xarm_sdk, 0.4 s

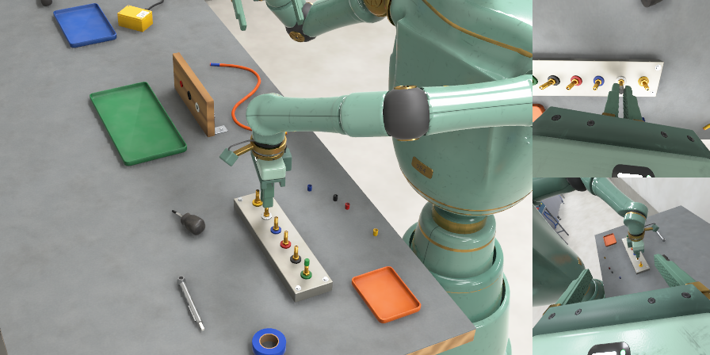R 303 -329 343, 32 82 -48, 94 -35 2, 110. L 453 -129 74, 0 0 -100, -40 -92 0, 9. Camera 1263 976 1238, -46 -63 -63, -81 58 1
right.set_servo_cartesian([303.3, -328.7, 342.9, 177.8, -61.1, 71.2])
right.set_gripper_position(850)
left.set_servo_cartesian([452.7, -129.4, 74.5, 179.9, -0.3, -23.5])
left.set_gripper_position(70)

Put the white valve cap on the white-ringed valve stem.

right.set_servo_cartesian([303.6, -328.6, 342.8, 177.8, -61.1, 71.2])
left.set_servo_cartesian([452.4, -128.6, 72.9, 179.7, 0.0, -36.0])
left.set_gripper_position(58)
